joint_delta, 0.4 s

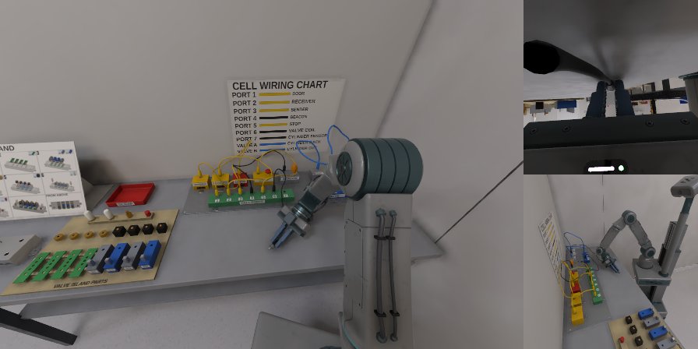R joints -14 30 -2 116 40 79 25, 356 207 15, -64 49 -59, -61 -79 0, 13. Torso joints 375. Base. Head 14 37. Camera 7 171 580, 77 20 -61, 25 -97 0

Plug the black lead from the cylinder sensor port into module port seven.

R491457499496482502514488 B500500500 E500500
